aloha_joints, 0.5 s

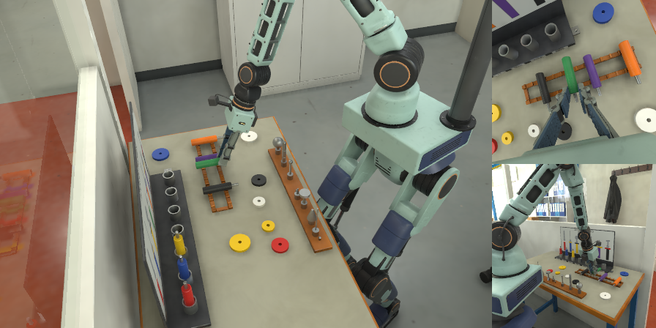R joints 59 35 21 129 36 -2 -56, 411 -270 64, 37 -10 -92, -41 -91 -6, 20. Torso joints 336. Base. Camera 891 630 946, -39 -63 -67, -83 56 -4
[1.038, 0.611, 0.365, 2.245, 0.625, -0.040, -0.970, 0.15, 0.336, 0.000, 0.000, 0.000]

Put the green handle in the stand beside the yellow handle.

[0.647, 0.569, -0.049, 2.046, 0.726, 0.431, -0.615, 0.00, 0.336, 0.000, 0.000, 0.000]
